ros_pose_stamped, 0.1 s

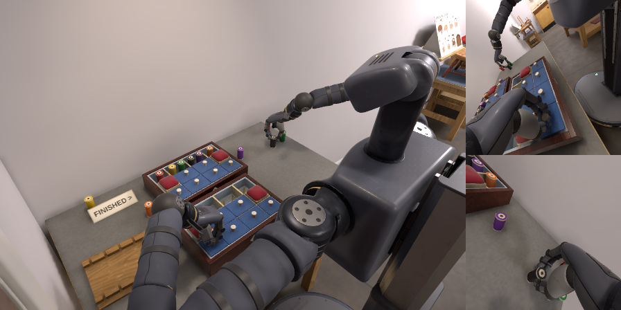R 576 -265 52, 0 0 -100, 98 20 0, 18, tips 15 28 124, 24 62 125, 7 61 126, -10 40 60, -21 40 54. L 304 278 82, -4 -1 -100, -13 99 0, 4, tips 15 -37 124, 24 -58 125, 6 -52 125, -10 -42 56, -22 -42 51. Base. Camera -129 578 776, 60 -52 -60, -65 -76 0
right_pose: {position: {x: 0.5758, y: -0.2650, z: 0.0520}, orientation: {x: 0.633, y: 0.774, z: -0.001, w: 0.001}}
right_gripper: {position: 0.0183}
right_thumb: {thumb_x: 0.0152, thumb_y: 0.0285, thumb_z: 0.1243}
right_index: {index_x: 0.0239, index_y: 0.0621, index_z: 0.1253}
right_middle: {middle_x: 0.0068, middle_y: 0.0615, middle_z: 0.1257}
right_ring: {ring_x: -0.0099, ring_y: 0.0404, ring_z: 0.0596}
right_little: {little_x: -0.0211, little_y: 0.0399, little_z: 0.0540}
left_pose: {position: {x: 0.3036, y: 0.2776, z: 0.0819}, orientation: {x: 0.065, y: -0.998, z: 0.003, w: 0.020}}
left_gripper: {position: 0.0036}
left_thumb: {thumb_x: 0.0151, thumb_y: -0.0366, thumb_z: 0.1242}
left_index: {index_x: 0.0240, index_y: -0.0579, index_z: 0.1255}
left_middle: {middle_x: 0.0061, middle_y: -0.0525, middle_z: 0.1248}
left_ring: {ring_x: -0.0099, ring_y: -0.0424, ring_z: 0.0560}
left_little: {little_x: -0.0217, little_y: -0.0416, little_z: 0.0508}
base: {forward: 0.0000, left: 0.0000, turn_left: 0.000}

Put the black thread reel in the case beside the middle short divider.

right_pose: {position: {x: 0.5735, y: -0.2572, z: 0.0729}, orientation: {x: 0.631, y: 0.776, z: 0.000, w: -0.001}}
right_gripper: {position: 0.0033}
right_thumb: {thumb_x: 0.0161, thumb_y: 0.0401, thumb_z: 0.1214}
right_index: {index_x: 0.0228, index_y: 0.0564, index_z: 0.1236}
right_middle: {middle_x: 0.0064, middle_y: 0.0553, middle_z: 0.1234}
right_ring: {ring_x: -0.0099, ring_y: 0.0409, ring_z: 0.0582}
right_little: {little_x: -0.0207, little_y: 0.0400, little_z: 0.0527}
left_pose: {position: {x: 0.3035, y: 0.2777, z: 0.0828}, orientation: {x: 0.068, y: -0.997, z: 0.003, w: 0.019}}
left_gripper: {position: 0.0048}
left_thumb: {thumb_x: 0.0141, thumb_y: -0.0360, thumb_z: 0.1243}
left_index: {index_x: 0.0241, index_y: -0.0595, index_z: 0.1256}
left_middle: {middle_x: 0.0056, middle_y: -0.0545, middle_z: 0.1248}
left_ring: {ring_x: -0.0102, ring_y: -0.0419, ring_z: 0.0561}
left_little: {little_x: -0.0214, little_y: -0.0416, little_z: 0.0507}
base: {forward: -0.0001, left: 0.0000, turn_left: 0.000}
